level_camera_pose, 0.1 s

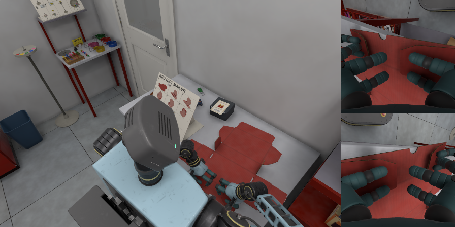R 165 976 431, -41 84 34, -65 -54 54, 29, tips 19 -22 108, 19 23 109, -19 23 109, -19 -22 108. L 97 975 488, 41 84 -35, -64 54 55, 29, tips 18 23 109, 19 -23 109, -19 -23 109, -19 23 109. Base. Camera 991, -6 70 71, 100 8 0
R541744358459584534435446554029t500500500i500500500m500500500r500500500 L524744372541584465436554555029t500500500i500500500m500500500r500500500 B500500500

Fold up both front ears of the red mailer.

R544736355467590528431457558030t500499501r500497501 L521736375532590472431543558031t500501500r500502501
